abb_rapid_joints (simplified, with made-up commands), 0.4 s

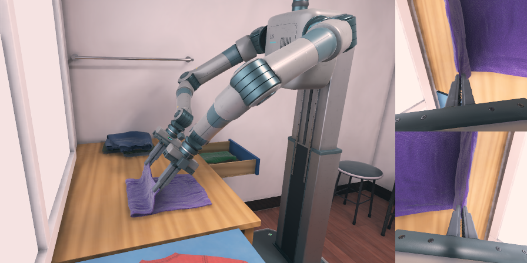R joints 56 29 -98 95 14 -66 1, 668 -126 857, 63 -1 -78, 78 0 63, 5. L joints 72 23 -123 95 18 -60 22, 668 123 858, 63 0 -78, -78 0 -63, 3. Torso joints 896. Base. Camera 800 985 1335, -30 -91 -28, -95 30 3
T_ROB_R: MoveAbsJ [56.2,28.7,-98.0,95.3,14.4,-65.8,1.3], v10, fine, tool0;
T_ROB_R: g_MoveTo 5.0;
T_ROB_L: MoveAbsJ [72.2,23.3,-123.0,95.4,18.2,-59.9,21.9], v10, fine, tool0;
T_ROB_L: g_MoveTo 3.3;
Set_torso [895.9];
Set_base [0.0,0.0,0.0];

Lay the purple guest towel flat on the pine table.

T_ROB_R: MoveAbsJ [48.7,28.1,-100.1,93.8,-3.1,-65.9,10.6], v150, fine, tool0;
T_ROB_R: g_MoveTo 6.4;
T_ROB_L: MoveAbsJ [63.1,22.7,-123.5,93.7,1.1,-66.1,30.2], v150, fine, tool0;
T_ROB_L: g_MoveTo 4.7;
Set_base [0.0,0.1,0.0];
